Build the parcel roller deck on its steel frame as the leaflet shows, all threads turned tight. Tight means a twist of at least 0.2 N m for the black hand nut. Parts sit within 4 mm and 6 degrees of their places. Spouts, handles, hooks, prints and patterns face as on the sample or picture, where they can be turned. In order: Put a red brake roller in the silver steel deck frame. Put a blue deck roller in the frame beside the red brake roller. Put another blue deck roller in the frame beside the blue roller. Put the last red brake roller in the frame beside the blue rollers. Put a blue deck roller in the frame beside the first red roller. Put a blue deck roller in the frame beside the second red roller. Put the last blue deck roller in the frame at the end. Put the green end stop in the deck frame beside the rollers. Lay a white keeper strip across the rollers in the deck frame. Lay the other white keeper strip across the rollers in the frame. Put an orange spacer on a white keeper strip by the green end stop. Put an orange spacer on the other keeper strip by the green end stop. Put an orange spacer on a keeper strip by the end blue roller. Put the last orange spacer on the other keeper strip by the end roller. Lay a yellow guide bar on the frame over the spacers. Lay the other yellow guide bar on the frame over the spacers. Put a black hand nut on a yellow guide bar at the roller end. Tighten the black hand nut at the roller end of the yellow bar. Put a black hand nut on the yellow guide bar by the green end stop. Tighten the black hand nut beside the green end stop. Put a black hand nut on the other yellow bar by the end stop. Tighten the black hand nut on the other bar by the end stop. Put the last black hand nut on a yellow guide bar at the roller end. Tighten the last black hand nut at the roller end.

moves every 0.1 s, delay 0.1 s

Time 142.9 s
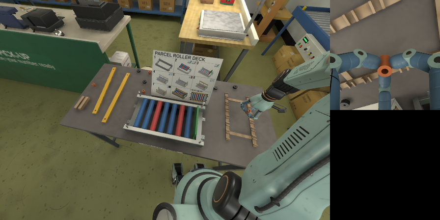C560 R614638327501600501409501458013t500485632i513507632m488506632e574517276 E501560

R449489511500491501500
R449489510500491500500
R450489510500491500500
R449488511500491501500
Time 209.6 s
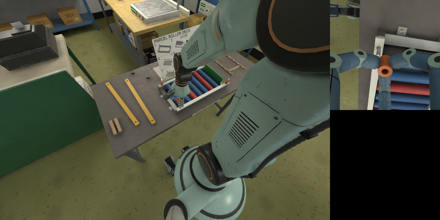C560 R521626337500600501482499598013t500485632i513507632m488506632e536504275 E469560

R504499501
hold
hold
R500506500
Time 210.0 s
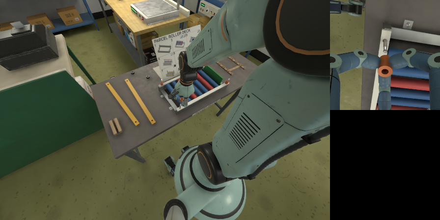C560 R523626337500600501482499598013t500485632i513507632m488506632e536504275 E469560

R500512501
R500514501500499500500
R500513501
R500508500
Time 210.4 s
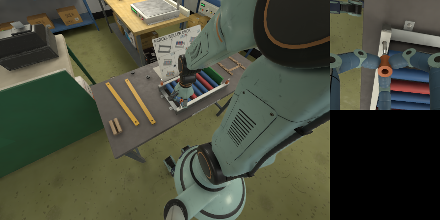C560 R523631338500600501481499598013t500485632i513507632m488506632e535505280 E469560

hold
hold
hold
R500502500
R500505500
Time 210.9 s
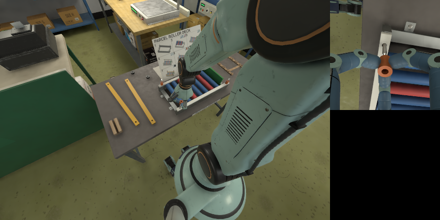C560 R523632338500600501481499598013t500485632i513507632m488506632e535505281 E469560

R500506500
R500506500
R500505500
R500505500
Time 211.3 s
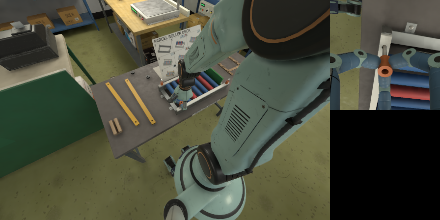C560 R523635338500600501481499598013t500485632i513507632m488506632e534506283 E469560

R500505500
R500504500
R500500500
hold
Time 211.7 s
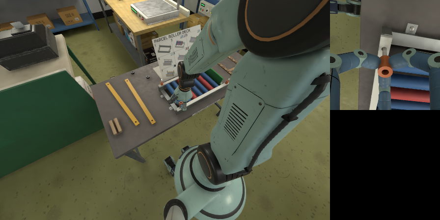C560 R522636338500600501481499598013t500485632i513507631m488506632e534506284 E469560

hold
R500500500
hold
hold
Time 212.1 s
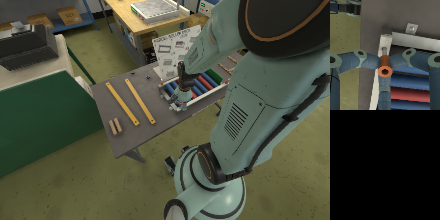C560 R522636338500600501481499598013t500485632i513507631m488506632e534506284 E469560

R499500501
R499500502
R499500501
R498500500t500505497m506498497
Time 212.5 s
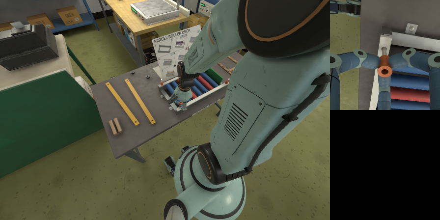C560 R522635338500600501481499598013t500485632i513506631m488506632e534506284 E469560

R499500499
R500500499
R501500500
R502500501
hold
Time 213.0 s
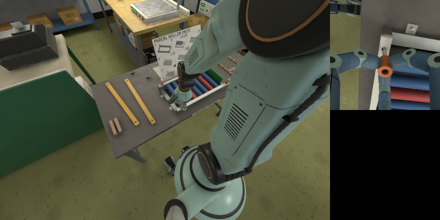C560 R523635338500600501481499598013t500485632i513507632m488506632e534506284 E469560

R500500502
R499500501t500504498i495497497m504497498
R499501500t500503498m503498498
Rm504498498
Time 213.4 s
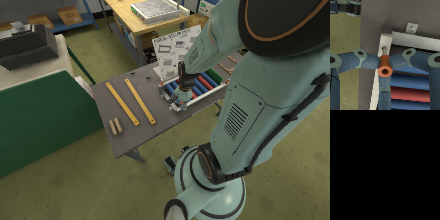C560 R523636338500600501481499598014t500485632i513507632m488506632e534506284 E469560

hold
hold
hold
R500501500
R500502500
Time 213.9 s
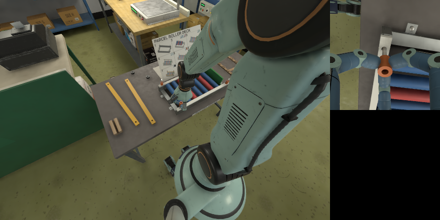C560 R523636338500600501481499598014t500485632i513507632m488506632e534506284 E469560

hold
hold
hold
R500508500
R500515501
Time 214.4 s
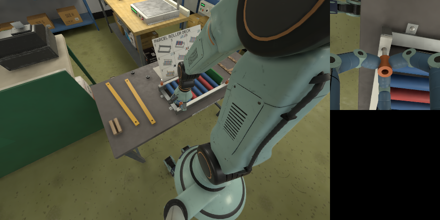C560 R522638338500600501481499598014t500485632i513507632m488506632e533507286 E469560

R500518501
R500516500t500503499i496498498m503499498
R500510500t500501499i499499499m501500499
Rt500499500i501501500m499501500
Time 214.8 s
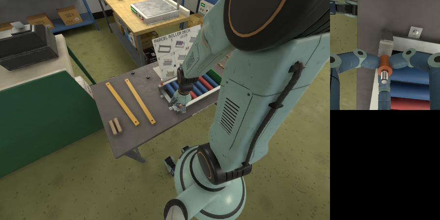C560 R523644338500600501481499598014t500484632i514507632m488506632e532509291 E469560

Rt500497500i503502500m497502500
Rt500495500i504503500m495503500
Rt500494500i505504500m494504500
Rt500497500i503503500
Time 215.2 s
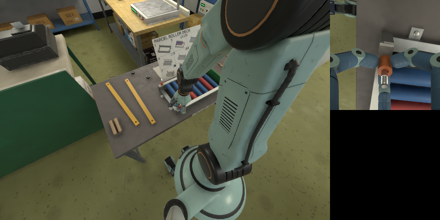C560 R523644338500600501481499598024t500479632i517509632m483509632e532509291 E469560

Rt500499501i502502501
hold
Rm500501500
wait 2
R500490500
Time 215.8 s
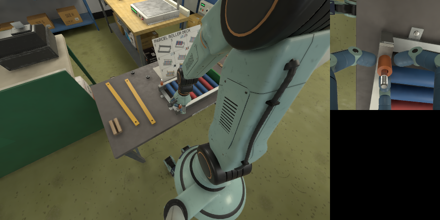C560 R523644338500600501481499598028t500478633i519511633m481511632e532509291 E469560

R499479501t500494500i505503500m495503500
R497467502500502500500t500491500i507504500m493504500
R492461503500505500500m493504500
R480470508500510500500
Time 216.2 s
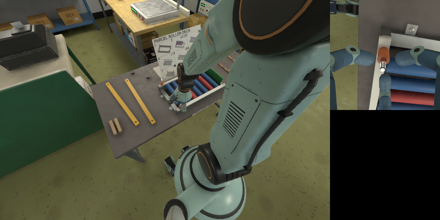C560 R522633339500600501484499599040t500472633i524514633m476514632e535505280 E469560

R468484512499515500500i502501500
R464494515499518500500
R463498515500518500500
R463500514500518501500
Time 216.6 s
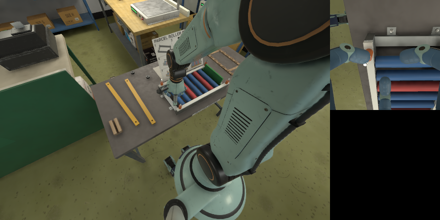C560 R508626344501600501507499600046t500469633i527515633m473516633e531507284 E469560

R464501514500518501500
R464502515500518501500
R463502515500518501500
R463502514500519500500
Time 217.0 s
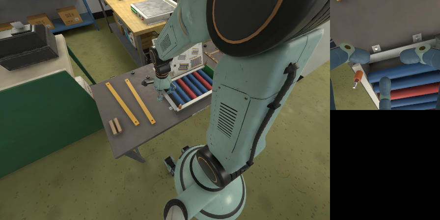C560 R490627351500600500537500593046t500469633i527515633m473516633e524511293 E469560

R463502514501519500500
R464502514501518501500
R464502515500518501500
R464502514500518501500
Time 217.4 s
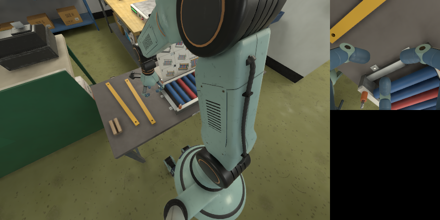C560 R476627357500600500559499581046t500469633i527515633m473516633e516517300 E469560

R464502514501518500500
R465502514501517500500
R467502513500516501500
R474502511500513501500
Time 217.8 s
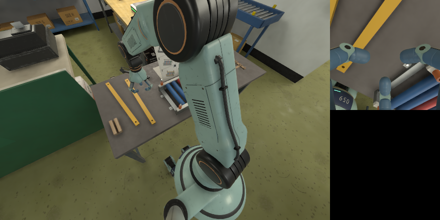C560 R460628363500600501578499562046t500469633i527515633m473516633e507524306 E469560

R483501507501509501500
R492500503
R498500501500501500500
R500500500
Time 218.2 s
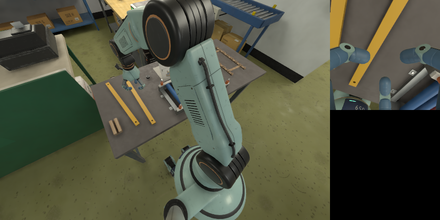C560 R454628366500600501585500553046t500469633i527515633m473516633e505526308 E469560

R500500500
R500501500
R500508500
R500518500
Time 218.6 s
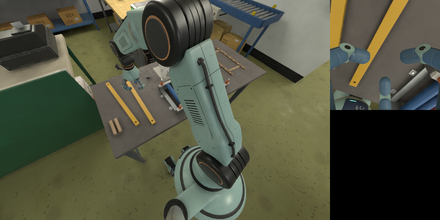C560 R453631366500600501585500553046t500469633i527515633m473516633e504527308 E469560

R500530500
R499539501
R499544501
R499544500
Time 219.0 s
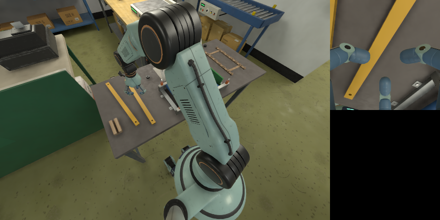C560 R453645366500600500585500553046t500469633i527515633m473516633e500533313 E469560

R500536500
R500527500
R500517500
R500511500
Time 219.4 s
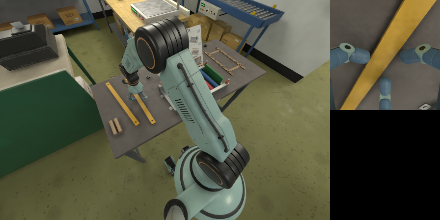C560 R453658366500600501585500553046t500469633i527515633m473516633e497540317 E469560

hold
hold
R500500500
hold
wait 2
